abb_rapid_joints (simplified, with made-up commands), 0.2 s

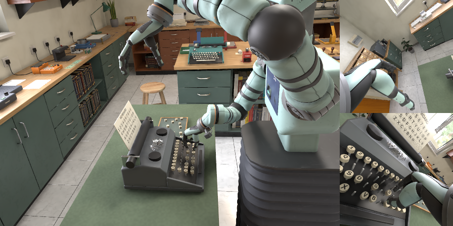R joints 24 13 -50 118 39 -141 124, 377 -59 86, 5 -1 -100, 94 -34 5, 12, tips 13 23 105, 13 56 105, 6 38 61. L joints 138 72 -99 97 134 -115 115, 469 241 544, 0 0 -100, -87 -50 0, 81, tips 13 10 103, 18 -89 104, 3 -90 105. Torso joints 320. Base. Camera 306 888 746, 14 -88 -46, -99 -12 -7
T_ROB_R: MoveAbsJ [23.9,12.9,-49.6,118.1,38.9,-140.7,124.0], v10, fine, tool0;
T_ROB_R: g_MoveTo 11.6;
T_ROB_R: Set_thumb [12.9,22.8,104.9];
T_ROB_R: Set_index [13.0,56.3,105.0];
T_ROB_R: Set_middle [5.6,37.7,60.7];
T_ROB_L: MoveAbsJ [138.1,71.8,-98.9,97.2,133.7,-114.9,114.9], v10, fine, tool0;
T_ROB_L: g_MoveTo 80.6;
T_ROB_L: Set_thumb [12.7,10.3,103.3];
T_ROB_L: Set_index [17.8,-89.0,104.3];
T_ROB_L: Set_middle [3.4,-89.5,105.2];
Set_torso [320.2];
Set_base [0.0,0.0,0.0];

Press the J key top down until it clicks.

T_ROB_R: MoveAbsJ [23.1,12.8,-50.8,118.8,37.3,-141.2,124.6], v40, fine, tool0;
T_ROB_R: g_MoveTo 11.5;
T_ROB_R: Set_thumb [12.7,23.0,104.9];
T_ROB_R: Set_index [12.9,56.4,105.0];
T_ROB_R: Set_middle [5.6,36.7,61.7];
T_ROB_L: MoveAbsJ [138.0,71.7,-98.8,97.1,133.7,-114.8,114.9], v10, fine, tool0;
Set_base [0.1,0.1,0.0];
